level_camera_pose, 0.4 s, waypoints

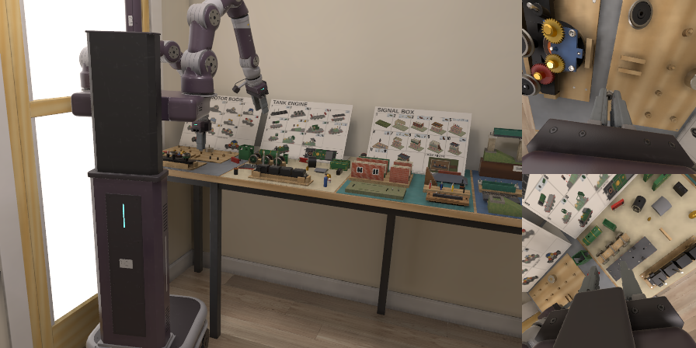R 10 249 2014, 25 90 35, 59 14 -79, 40. L -264 445 2114, -1 100 -2, 38 2 93, 11. Base. Camera 507, 1 26 97, 100 -3 0
R503562753525590535559514421040 L434611778499600498538502593011 B500500500

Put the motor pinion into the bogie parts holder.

R502562753 L436622780500600499538501593000
